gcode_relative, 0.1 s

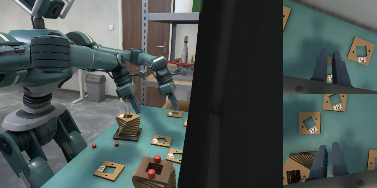R 453 28 968, 41 12 -91, 27 -96 0, 10. L 584 166 949, 42 3 -91, 10 -99 2, 10. Base. Camera 720 -672 1281, -32 89 -31, 94 34 1

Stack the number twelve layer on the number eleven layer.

T1 G91 G1 X12.4 Y-15.6 Z-13.2 A0.5 B-1.1 C1.1 S10.4
T2 G91 G1 X-6.4 Y-4.0 Z-14.5 A-0.5 B0.5 C3.6 S9.9
